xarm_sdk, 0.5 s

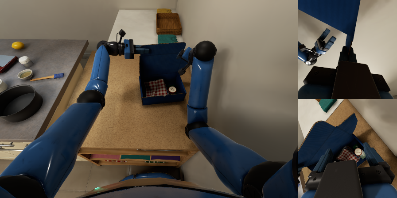R 663 -234 300, 68 -4 -73, -42 -84 -35, 92. L 745 -24 321, 11 -98 -14, 98 8 20, 6. Base. Head -3 54. Camera 103 -4 752, 58 -3 -81, -5 -100 0
right.set_servo_cartesian([663.0, -234.4, 299.7, -154.3, -35.7, -42.5])
right.set_gripper_position(829)
left.set_servo_cartesian([744.5, -23.6, 321.3, 124.9, 75.8, 40.5])
left.set_gripper_position(57)
base.move(0.0, 0.0, 0.0)
head.move(-2.8, 54.4)

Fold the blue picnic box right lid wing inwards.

right.set_servo_cartesian([682.2, -260.4, 293.8, -144.6, -25.6, -62.9])
left.set_servo_cartesian([744.9, -23.0, 320.5, 124.7, 75.8, 40.3])
left.set_gripper_position(2)
base.move(0.0, 0.1, 0.0)
